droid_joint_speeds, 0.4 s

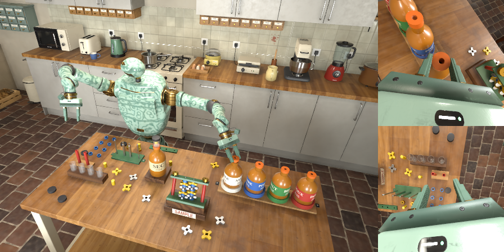R joints -29 140 61 95 138 -87 -125, 577 -210 319, 37 10 -92, 31 -95 2, 58. L joints 109 84 -84 72 -143 80 17, 522 747 216, 44 52 -73, 76 -65 -1, 40. Torso joints 226. Base. Camera 1613 782 1106, -81 -22 -54, -28 96 2

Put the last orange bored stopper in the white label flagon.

[-0.01, 0.02, 0.00, -0.02, 0.00, 0.00, 0.00, 0.47, -0.14, 0.01, -0.04, -0.02, 0.09, -0.20, 0.14, 0.72, 0.000, 0.000, 0.000, 0.000]
